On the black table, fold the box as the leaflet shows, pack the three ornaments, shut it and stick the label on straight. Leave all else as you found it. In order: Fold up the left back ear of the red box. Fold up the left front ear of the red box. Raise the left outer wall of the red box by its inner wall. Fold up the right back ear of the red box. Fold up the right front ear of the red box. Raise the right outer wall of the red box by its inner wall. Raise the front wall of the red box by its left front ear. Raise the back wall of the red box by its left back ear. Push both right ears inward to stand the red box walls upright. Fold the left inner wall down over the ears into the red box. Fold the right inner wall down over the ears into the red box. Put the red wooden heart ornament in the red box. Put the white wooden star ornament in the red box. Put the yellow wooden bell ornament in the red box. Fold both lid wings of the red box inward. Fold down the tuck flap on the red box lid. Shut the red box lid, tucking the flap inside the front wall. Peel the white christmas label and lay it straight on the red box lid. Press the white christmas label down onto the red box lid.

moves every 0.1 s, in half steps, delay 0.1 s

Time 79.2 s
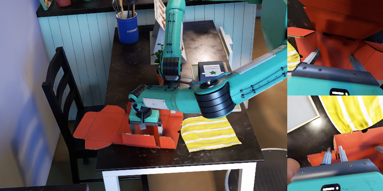C534 R507753594501600500476501403024e527646668 L478758561504598517402500522100e534667489

hold
hold
R500500500500498500500 L502500500500498500500
R486500504500488500500 L503500492500488500500
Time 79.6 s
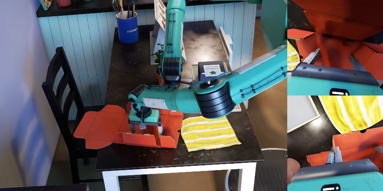C534 R507753594500600501476501403002e527646668 L478758561504598517402500522100e534667489

R475500508500478500500 L502498484500476500500
R467500509500472498500 L501498482500472500500
R464498505500472500500 L501498482500472500500
R464498503498472500500 L501500482500470500500
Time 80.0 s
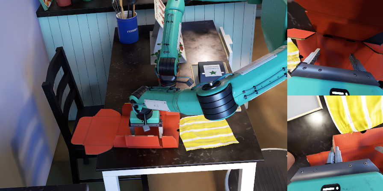C534 R501753595501600501493501400002e527648669 L478758557501598517400500505100e536666485

R464500503498470500500 L502500484500470500500e505494491
R462500503500470500500 L502498484498472500500
R464498501500474500520 L502498486498474500500
R478500499500484500500 L501506494500484500500
